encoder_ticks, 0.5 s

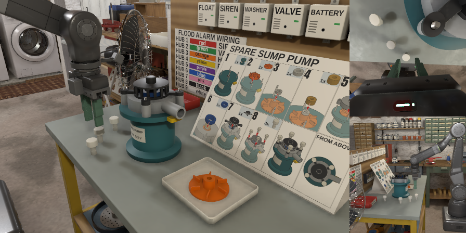R joints -1 10 106 0 63 -7, 390 -57 105, 0 1 -100, 13 -99 -1, 39. Torso joints 382. Base. Camera 156 -691 396, 57 72 -41, 78 -62 -1
2034,2166,3254,2052,2770,1973,39,382,0,0,2048

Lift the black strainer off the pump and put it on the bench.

2098,2201,2973,2052,3018,1910,39,382,0,0,2048
